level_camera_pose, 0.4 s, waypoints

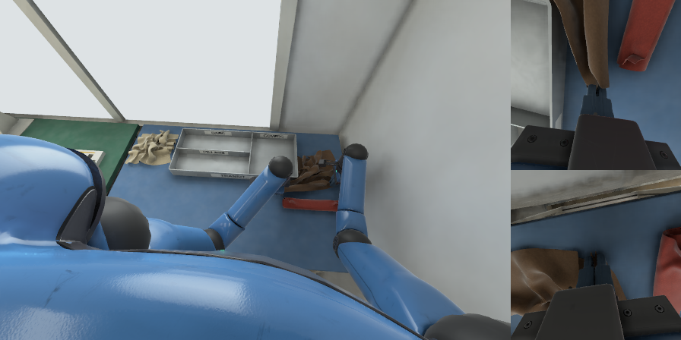R 353 778 396, 0 100 0, -7 0 -100, 6. L 83 736 346, 1 99 14, -7 14 -99, 3. Base. Camera 792, 0 86 51, 100 0 0
R588694349500600500493500400006 L521684337501599514493514401003 B500500500

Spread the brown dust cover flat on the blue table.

R588696350500600500493500400007 L521684337501599514493514401001 B501500500
